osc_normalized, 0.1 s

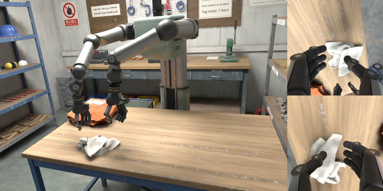R 670 -124 898, 5 1 -100, -92 -40 -5, 38, tips 0 -29 145, 23 28 146, 0 27 146, -23 28 146. L 611 95 963, 14 -1 -99, 99 -7 14, 41, tips 0 30 145, 23 -28 147, 0 -29 147, -23 -29 147. Base. Camera 1296 900 1449, -71 -62 -33, -63 77 -8

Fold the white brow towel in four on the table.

[0.022, 0.002, -0.044, 0.002, -0.014, 0.086, 0.40, 0.000, 0.000, 0.000, 0.000, 0.000, 0.000, 0.000, 0.000, 0.000, 0.000, 0.000, 0.000, 0.000, 0.000, 0.000, 0.000, 0.000, 0.000, 0.35, 0.000, 0.000, 0.000, 0.000, 0.000, 0.000, 0.000, 0.000, 0.000, 0.000, 0.000, 0.000, 0.000, 0.000, 0.000]
